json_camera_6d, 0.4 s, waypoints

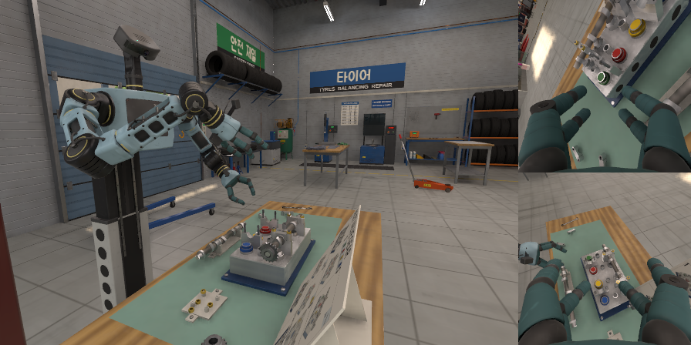R -37 -70 786, 57 52 63, 69 12 -72, 112, tips 19 -66 131, 19 66 131, -19 29 131, -19 -29 131. L -50 100 1079, 68 69 -25, -73 66 -15, 46, tips 19 31 131, 19 -32 131, -19 -29 131, -19 29 131. Base. Camera 463, -1 -99 -17
{"right": {"position": [-0.037, -0.070, 0.786], "rotation": [0.448, -0.847, 0.287, 0.686, 0.119, -0.718], "gripper": 0.112, "thumb": [0.019, -0.066, 0.131], "index": [0.019, 0.066, 0.131], "middle": [-0.019, 0.029, 0.131], "ring": [-0.019, -0.029, 0.131]}, "left": {"position": [-0.050, 0.100, 1.079], "rotation": [-0.063, -0.283, -0.957, -0.732, 0.664, -0.148], "gripper": 0.046, "thumb": [0.019, 0.031, 0.131], "index": [0.019, -0.032, 0.131], "middle": [-0.019, -0.029, 0.131], "ring": [-0.019, 0.029, 0.131]}, "base": [0.000, 0.000, 0.000]}

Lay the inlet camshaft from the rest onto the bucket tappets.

{"right": {"position": [-0.037, -0.070, 0.786], "rotation": [0.448, -0.847, 0.287, 0.686, 0.119, -0.718], "gripper": 0.111, "thumb": [0.019, -0.066, 0.131], "index": [0.019, 0.066, 0.131], "middle": [-0.019, 0.029, 0.131], "ring": [-0.019, -0.029, 0.131]}, "left": {"position": [-0.167, 0.202, 1.049], "rotation": [-0.401, 0.146, -0.904, -0.684, 0.609, 0.402], "gripper": 0.042, "thumb": [0.019, 0.029, 0.131], "index": [0.019, -0.029, 0.131], "middle": [-0.019, -0.029, 0.131], "ring": [-0.019, 0.030, 0.131]}, "base": [0.000, 0.000, 0.000]}
